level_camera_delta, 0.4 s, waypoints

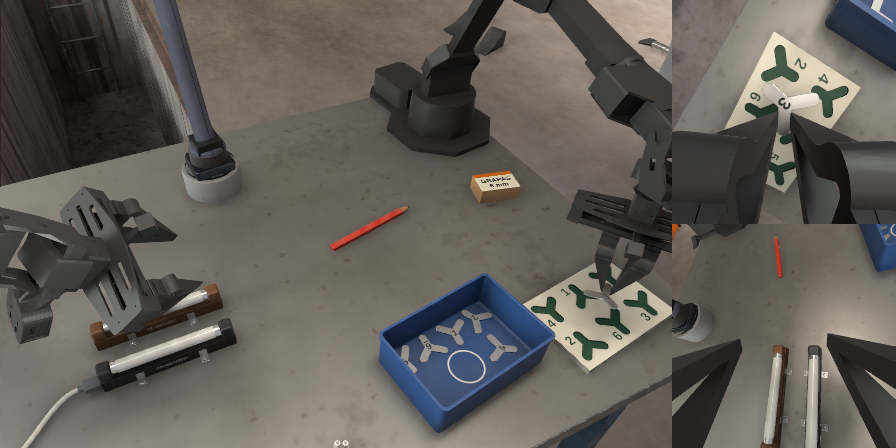R -176 430 394, 45 70 56, 53 29 -80, 66. L 350 513 434, -5 99 -13, -85 3 52, 9. Camera 598, 0 69 73, 100 0 0

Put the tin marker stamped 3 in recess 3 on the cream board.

R500500500500500500500 L582519536501481499496
